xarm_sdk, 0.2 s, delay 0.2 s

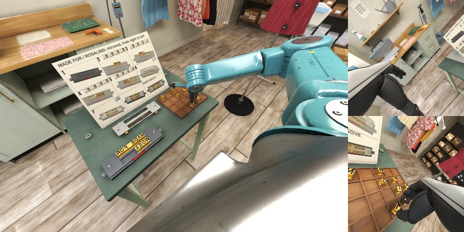R 434 -410 59, 0 0 -100, 52 -85 0, 26, tips 15 26 124, 24 67 126, 7 68 125. L 504 353 420, 0 0 -100, -100 0 0, 96, tips 15 12 123, 21 -106 124, 4 -106 125. Base. Head -38 52. Camera 120 -46 519, 49 -38 -79, -61 -79 0
right.set_servo_cartesian([434.1, -409.8, 58.5, 179.8, -0.1, 31.5])
right.set_gripper_position(234)
right.move_thumb(15.0, 26.1, 124.0)
right.move_index(24.2, 67.4, 125.7)
right.move_middle(6.6, 67.5, 125.4)
left.set_servo_cartesian([503.6, 352.6, 419.7, 180.0, 0.0, -90.0])
left.set_gripper_position(850)
left.move_thumb(15.2, 12.0, 123.1)
left.move_index(21.2, -105.7, 124.2)
left.move_middle(4.1, -106.2, 125.3)
base.move(0.0, 0.0, 0.0)
head.move(-37.8, 51.9)

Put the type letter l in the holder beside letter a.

right.set_servo_cartesian([435.2, -410.0, 36.2, 179.8, -0.1, 31.5])
right.set_gripper_position(221)
right.move_thumb(15.0, 27.1, 124.5)
right.move_index(24.2, 65.4, 125.7)
right.move_middle(6.6, 66.1, 125.4)
left.set_servo_cartesian([503.5, 352.7, 419.8, 180.0, 0.0, -90.0])
head.move(-37.7, 51.9)
